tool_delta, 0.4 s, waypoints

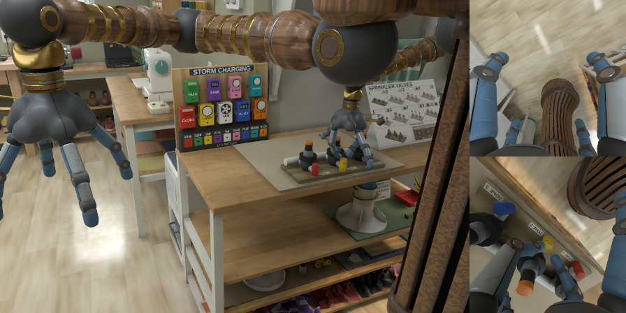R 417 543 1242, 0 100 0, -94 0 -35, 23, tips 0 -21 179, 145 0 158, 0 22 179, -145 0 158. L -293 312 550, 0 100 0, -65 1 76, 195, tips 0 110 179, 110 0 179, 0 -110 179, -110 0 179. Camera 639, 0 41 91, 100 0 0

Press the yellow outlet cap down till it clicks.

R500500509500500500486t500508500i501500499m500493500r499500500 L500500500
